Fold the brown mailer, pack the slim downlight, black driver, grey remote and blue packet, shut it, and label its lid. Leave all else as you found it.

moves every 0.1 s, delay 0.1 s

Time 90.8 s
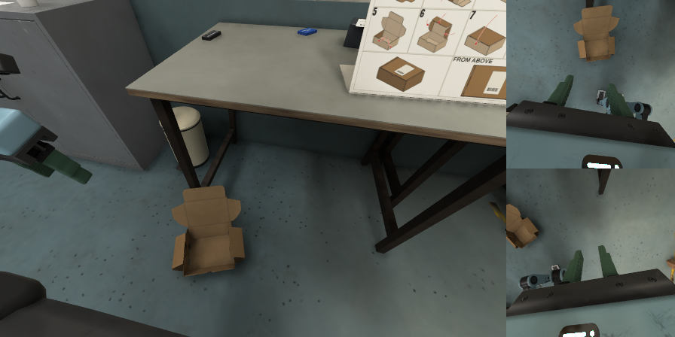C549 R614564258506598519598498480030e638534180 L421564298504598519598500479062e357545256 E511549

R500519500e498513498 L500519500e499519502
R500521500e498514497 L500521500e499521502
R500520500e497514497 L500520500e500521502
R500519500e497513496 L500519500e499520502
R500521499e496513496 L500521500e499520501
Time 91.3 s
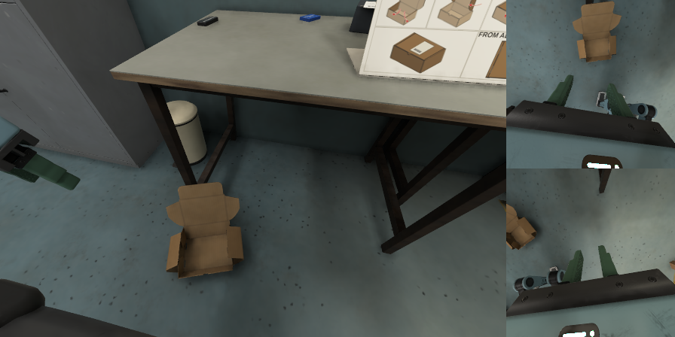C549 R613562254506598519598498480030e636528173 L420562294504598519598500479062e356543252 E511549

R500521500e496512496 L500521500e499520501
R500520500e495510495 L500520500e499518499
R500520500e494509495 L500520499e498516498
R500520499e494510494 L500520499e498516497
R500521499e493509494 L500520500501500500500e498514495
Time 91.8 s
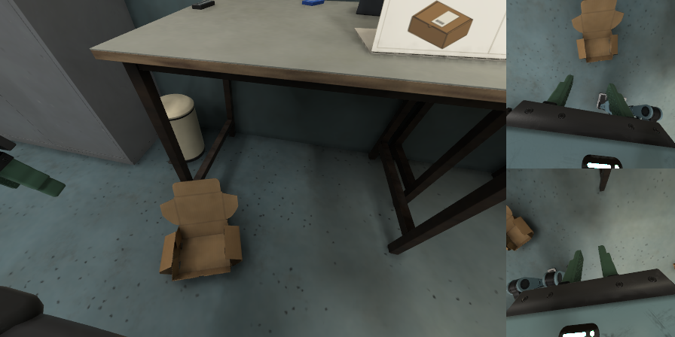C549 R612559249506598519598498480030e632520167 L419560289504598519598500479062e354539247 E511549

R500520499e493508494 L500520499e498512494
R499517499e494507495 L499517499e498511495
R499514500e494504495 L500513499e499507495
R500510500e494499496 L500510500e498501493
R500507499e495495496 L500507500e498496494
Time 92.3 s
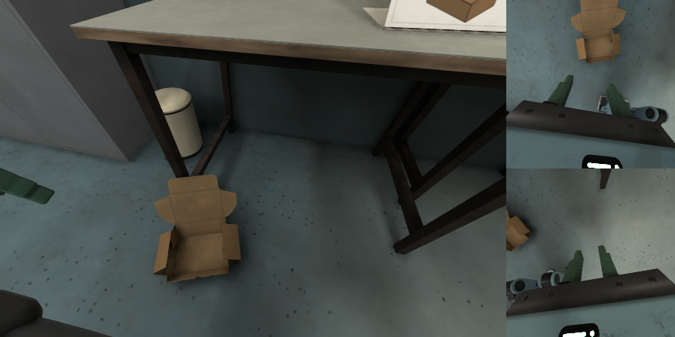C549 R611559247506598520598498480030e629513162 L419559286504598520598500479062e353534242 E511549

Re497496497 Le498495496
R500501500 Le499496497
Le500499499
L500501500e500500500
Le499500499
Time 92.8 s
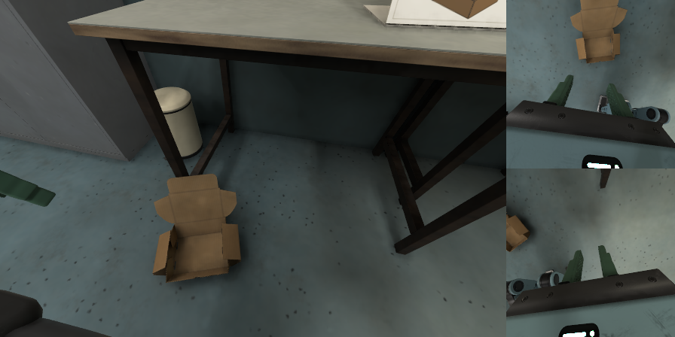C549 R611560246506598519598498479030e628511161 L419560286504598520598500479062e353532241 E511549

L500500500
hold
E505503
E526513
E558527
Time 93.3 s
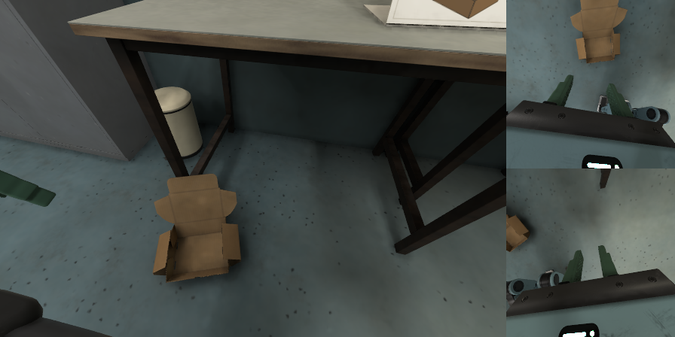C550 R611560245507598519598498478030e627511160 L419560287504598520598500478062e353533242 E512550

E588541
E604548
E599546
R500500500501500500500 E574534
hold
